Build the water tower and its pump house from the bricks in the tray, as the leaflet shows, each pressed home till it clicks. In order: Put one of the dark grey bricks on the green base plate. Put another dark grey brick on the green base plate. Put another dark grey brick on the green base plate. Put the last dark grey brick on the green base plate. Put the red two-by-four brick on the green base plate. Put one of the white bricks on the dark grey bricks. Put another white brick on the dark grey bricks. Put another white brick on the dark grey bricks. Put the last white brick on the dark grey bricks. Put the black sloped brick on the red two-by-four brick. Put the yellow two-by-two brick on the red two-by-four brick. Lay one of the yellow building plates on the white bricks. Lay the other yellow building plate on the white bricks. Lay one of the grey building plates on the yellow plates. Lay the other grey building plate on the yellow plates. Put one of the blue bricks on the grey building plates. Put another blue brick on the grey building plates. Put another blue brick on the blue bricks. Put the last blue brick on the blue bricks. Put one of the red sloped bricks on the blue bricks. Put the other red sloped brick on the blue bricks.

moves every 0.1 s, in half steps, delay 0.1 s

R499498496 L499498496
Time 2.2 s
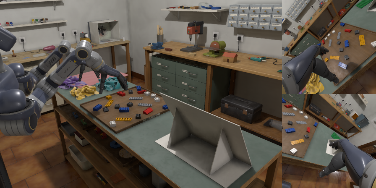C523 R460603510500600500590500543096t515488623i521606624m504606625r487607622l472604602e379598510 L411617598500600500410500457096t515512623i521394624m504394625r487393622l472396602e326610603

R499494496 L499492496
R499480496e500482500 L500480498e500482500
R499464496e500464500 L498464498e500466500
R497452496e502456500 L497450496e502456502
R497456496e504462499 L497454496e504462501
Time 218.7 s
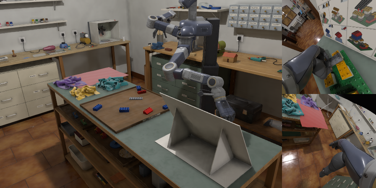C523 R541599838500600500401500513096t515488623i521606624m504606625r487607622l472604602e521556782 L596663511500600499474501596000t518460604i519446605m506457574r490460566l479461559e540611593

L493468507t499506502i499494502m500500501r500500501l500500501e484482501
L483450519t499505501i499495501
L457454553500504500500t499512500i498489500
L432468580500506500500t499513501i498487500
L418484595500506500500e415512579
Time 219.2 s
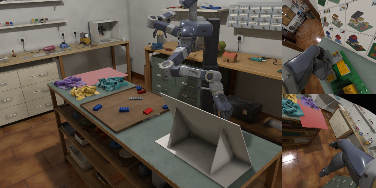C523 R541598837500600500401500513096t515488623i521606624m504606625r487607622l472604602e521556781 L589654519500600500475500597010t517471606i518436608m506457574r490460566l479461560e528609600

L415496599500506500500t500505500e420512592
L415502601502508502500e426514603
L415502601502508502500e436514612
L413500602502508502500e444512622
L411500602502508502500e456506632
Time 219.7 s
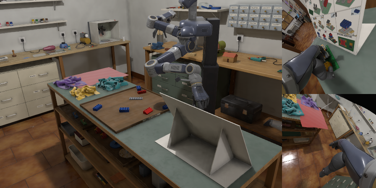C523 R541598837500600500401500513096t515488623i521606624m504606625r487607622l472604602e521556782 L565653545500600499482501598021t517478606i517428608m506457575r490460566l479461560e509613630

L413500602502508500500e467500640
L413500600502510500500e481494648
L413500600502510502500e494488654
L413502600502508502500e511480657
L413502600502508500500e529474655
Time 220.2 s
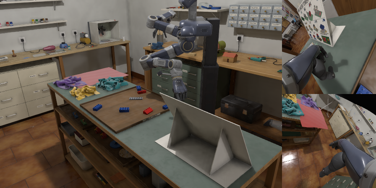C523 R541599837500600500401500513096t515488623i521606624m504606625r487607622l472604602e521556782 L541653573500600499490501599021t517478606i517428608m506457575r490460566l479461560e506611670

L413500600502510500500e544466650
L413500600502510500500
L413500598502508500500
L413500598502508500500
L413500598500510502500
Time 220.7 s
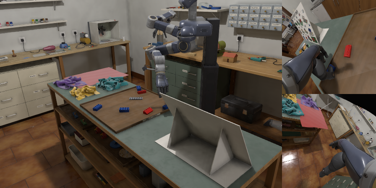C523 R541599837500600500401500513096t515488623i521606624m504606625r487607622l472604602e521556782 L517653600500600500498500600021t517478606i517428608m506457575r490460566l479461560e523602706

L412500596500508502500
L412500596502508500500
L412504596502508500500e551494533
L416510593502506500500e539498523
L429524578502504502500e527512511
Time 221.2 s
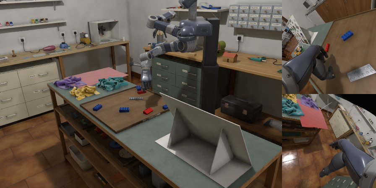C523 R541599838500600500401500513096t515488623i521606624m504606625r487607622l472604602e521556782 L492653627500600499506501600021t517478606i517428608m506457575r490460566l479461560e540601719

L448536559500504502500e514518501
L469540532
L488536512502502500500
L498522502
hold
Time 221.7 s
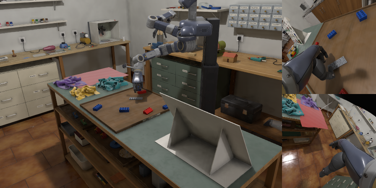C523 R541599837500600500401500513096t515488623i521606624m504606625r487607622l472604602e521556782 L482662639500600500509500600021t517478606i517428608m506457575r490460566l479461560e543605719

L502500498
hold
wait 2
L501500496
L501500494
hold
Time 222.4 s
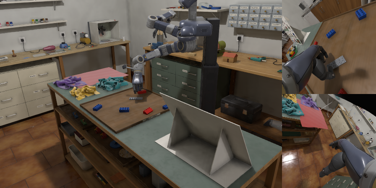C523 R541599837500600500401500513096t515488623i521606624m504606625r487607622l472604602e521556782 L482662638500600500509500600021t517478606i517428608m506457575r490460566l479461560e542605719

hold
hold
L502518498
L501536496
L501546496
L502546498
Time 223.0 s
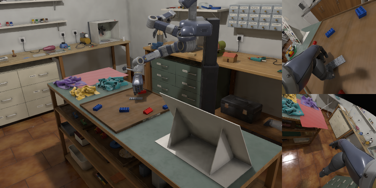C523 R541599838500600500401500513096t515488623i521606624m504606625r487607622l472604602e521556782 L482667638500600500509500600021t517478606i517428608m506457575r490460566l479461560e542609717

L502538498e501514494
L502526498t500496500i500504500
L502514500t501495500i501505500
Li501505500
L502500498i501505500
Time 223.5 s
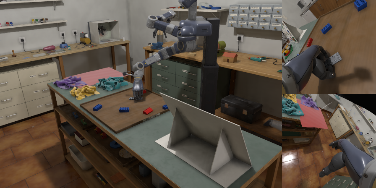C523 R541599837500600500401500513096t515488623i521606624m504606625r487607622l472604602e521556782 L482675638500600500509500600016t517475606i517431608m506457575r490460566l479461560e543612716

Lt499501500i500502499
Lt499499499i500504498m500500498r500500498l500500498
Li500503498m500500497r500500497
L502492498t500496499i500504499m500500497l501500497
L502482498t501495499i501505499m500500497r500500497
L504462497t501495498i501506498m500500497r500500497l501499497
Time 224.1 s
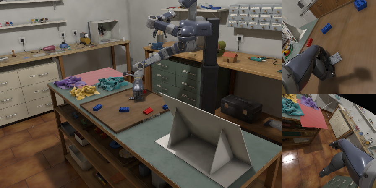C523 R541599837500600500401500513096t515488623i521606624m504606625r487607622l472604602e521556782 L482674638500600500509500600015t517475607i517433608m506456571r490460564l479461557e543611717

L507442495t500494498i501507498m500500497
L522426478500498502500t500493497i501508497m500500497r500500497l500500498e492462512
L542420453500496502500t500492497m500500497l500500498e483456507
L566442429500494502500m500500497r500499497l500499498e475466499
L583472411500492500500
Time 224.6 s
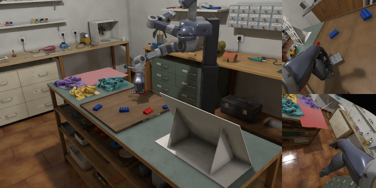C523 R541599838500600500401500513096t515488623i521606624m504606625r487607622l472604602e521556782 L488657631499600500507500600015t517475607i517433608m506456567r490460559l479460554e540602719

L589490402500492500500m500500497r500499498l500499498
L589496402498492502500
L592500403498492502500
L592500403498492502500m500499499r500499499l500499499
L593502401498492500500e425526412
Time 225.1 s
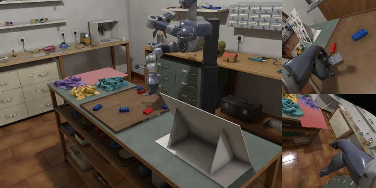C523 R541599837500600500401500513096t515488623i521606624m504606625r487607622l472604602e521556782 L512655606497600500499500600015t517475607i517433608m506456563r490459557l478459551e524604706

L593502401500492500500
L592500403500492502500r500499499
L590500404498492502500
L592500403498490502500
L594500403498490502500
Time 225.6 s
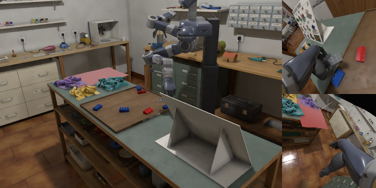C523 R541599837500600500401500513096t515488623i521606624m504606625r487607622l472604602e521556782 L536655579496600499491500600016t517475607i517433608m506455563r490458556l478458551e508615671

L594500403500490502500e492520347
L592500403500490502500e506508350
L592500403498492502500e520502358
L594500405498492500500e536500365
L592500405498490500500e548494375
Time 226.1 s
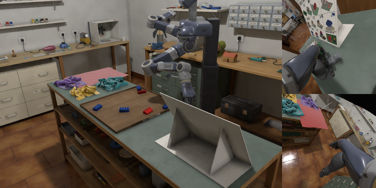C523 R541599837500600500401500513096t515488623i521606624m504606625r487607622l472604602e521556782 L561655553495600499483500599016t517475607i517433608m506455563r490458556l478458551e512618630

L592498403498490502500e556486384
L592498403498492502500e563482392
L589500408498492500500e570482406
L577504421498494500500e565484425
L563508433498494500500
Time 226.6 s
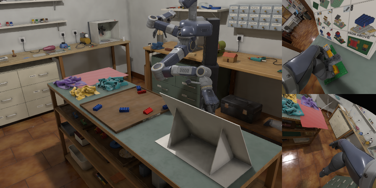C523 R541598837500600500401500513096t515488623i521606624m504606625r487607622l472604602e521556782 L585656528493600499476499597016t517475607i517433608m506455563r490458556l478458551e529613602

L544514453
L525516473
L510510488498498500500
hold
hold
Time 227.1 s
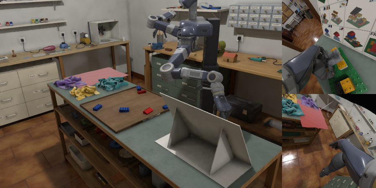C523 R541598837500600500401500513096t515488623i521606624m504606625r487607622l472604602e521556781 L593659519493600499474499597016t517475607i517433608m506455563r490458556l478458551e537613596

L500500502498500500500
hold
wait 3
L502498502
L503498504
L503498504
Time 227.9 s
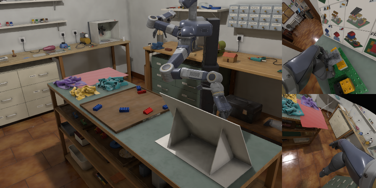C523 R541598837500600500401500513096t515488623i521606624m504606625r487607622l472604602e521556781 L593659519493600498474500597016t517475607i517433608m506455563r490458556l478458551e536613597

hold
hold
L503504504493502505500
L505510505485502509500
L505514503489502506500
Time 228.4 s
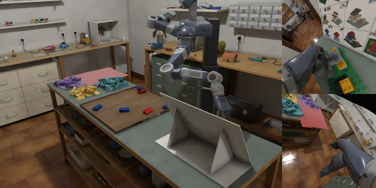C523 R541598837500600500401500513096t515488623i521606624m504606625r487607622l472604602e521556781 L593660519490599493475504597016t517475607i517433608m506455563r490458556l478458551e536615597

L502512500
L502512500
L502510500
L502508502
L502508502
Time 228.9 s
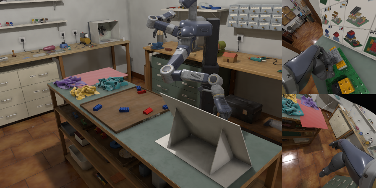C523 R541599837500600500401500513096t515488623i521606624m504606625r487607622l472604602e521556781 L593662519489599491475506597016t518475607i517433608m506455563r490458556l478458551e537616598

hold
L502508500502500502500
hold
L502508502
Lt500490495i502510497
L502504502t501484492i503515494m500500501r499500501l501500501
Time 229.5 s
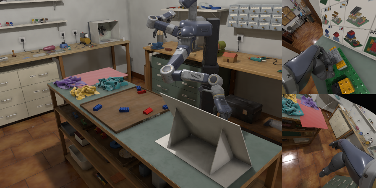C523 R541599837500600500401500513096t515488623i521606624m504606625r487607622l472604602e521556782 L593662519489599491475506597016t518475607i517433607m506455563r490458556l478458551e537616598

L502500502t500485494i502514495r500500501l500500501
Lt499495498i500505498m501500500r500499500l500501500
Lt499501500i499499499m500500499r500500499l500500499
Lt500503500i500498499r500500499
Li500497500
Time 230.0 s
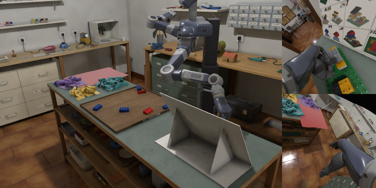C523 R541598837500600500401500513096t515488623i521606624m504606625r487607622l472604602e521556781 L594662519489599491475506597017t517476607i517433607m506455563r490457556l478458550e537616598

Lt500502500
L500498500502500498500
L500490498510498488500
L501482496516496479500e486484501
L501486496513498483500m500501504r500501502l501501502
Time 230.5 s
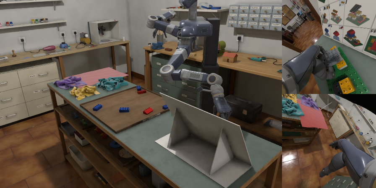C523 R541598837500600500401500513096t515488623i521606624m504606625r487607622l472604602e521556781 L594661519497600498474501597020t517478607i517430607m506455562r490457556l478458550e536615598

L502494500t500499500m500501507r500501504l501502505
Lm500502507r500503505l500502504
Lt500495499i500504500m500500508r500501508l500502507
Lt500495499i500505500
hold
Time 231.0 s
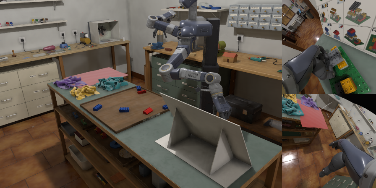C523 R541598837500600500401500513096t515488623i521606624m504606625r487607622l472604602e521556782 L594660519500600500474500597014t517474606i517433608m506457573r490460564l478461558e535614598

Lt500497500i501505500
Li501505500
Li501505500
Lt500497500i500505500
Lt500497500i500505500
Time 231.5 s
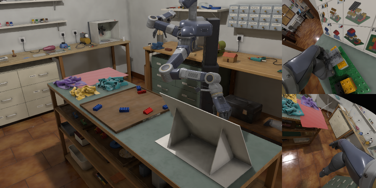C523 R541598837500600500401500513096t515488623i521606624m504606625r487607622l472604602e521556781 L594660519500600500474500597007t517470606i518440608m506457574r490459566l478461559e535614598

Lt500496500
Lt500496500
Lt500496500
Lt500496500
Lt500497500
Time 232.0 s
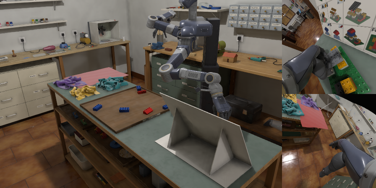C523 R541598837500600500401500513096t515488623i521606624m504606625r487607622l472604602e521556781 L594660519500600500474500597000t517465607i518443608m506457574r490459566l478461559e535614598

Lt500499499i500503499
Lt500499500i500501500
Lt500499499i500503499
Lt500499500i500499500
L502506502
L502512502
L502518500
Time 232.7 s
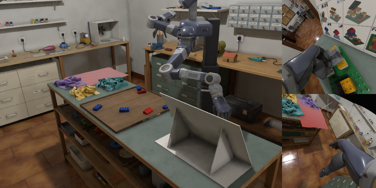C523 R541598837500600500401500513096t515488623i521606624m504606625r487607622l472604602e521556781 L594661519500600500474500597000t517462606i519444607m506457574r490459566l478461559e535615598

L502522500
L500526502t500501501
L500530500t500499500i500501500m500500499
L500532500t500497499i500504499m500500497r500500497l501499498
L500530500t501494498i501506498
